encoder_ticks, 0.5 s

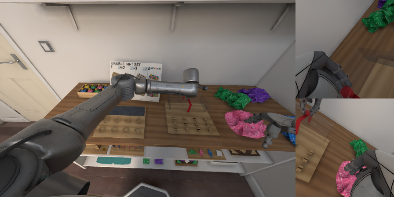R joints 52 108 -59 125 -106 45 -134, 478 -401 958, 0 0 -100, 100 0 0, 104, tips 9 -10 133, 25 112 135, 6 113 135, -11 113 131. L joints 80 17 -75 81 46 -70 69, 725 -136 910, 0 -1 -100, -96 29 -1, 18, tips 16 -33 134, 25 -66 135, 7 -67 135, -11 -44 67. Torso joints 668. Base. Head 14 42. Camera 137 17 1373, 72 18 -67, 24 -97 0
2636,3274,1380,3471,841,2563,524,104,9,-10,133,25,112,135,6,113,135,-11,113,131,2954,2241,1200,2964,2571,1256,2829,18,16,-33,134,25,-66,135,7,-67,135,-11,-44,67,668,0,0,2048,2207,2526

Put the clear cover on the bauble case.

2636,3274,1380,3472,839,2564,527,104,9,-10,133,25,112,135,7,113,135,-11,113,131,2992,2333,1249,3080,2638,1199,2802,3,17,-53,127,24,-55,131,6,-58,131,-11,-45,61,668,0,0,2048,2207,2526
